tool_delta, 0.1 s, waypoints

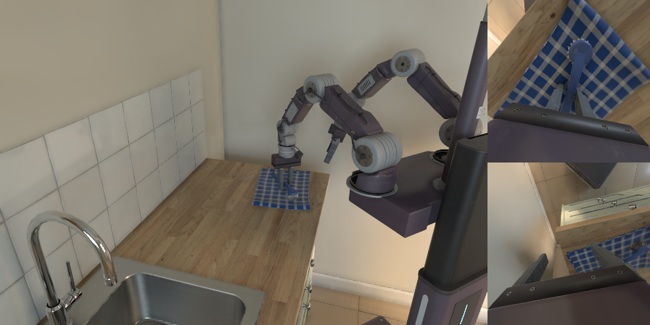R 365 636 1418, -28 95 10, -31 1 -95, 100. L 165 724 1303, 0 100 0, -96 0 -28, 27. Camera 744, -1 43 90, 100 1 0

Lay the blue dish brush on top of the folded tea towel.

R500500500 L500500499500500500509
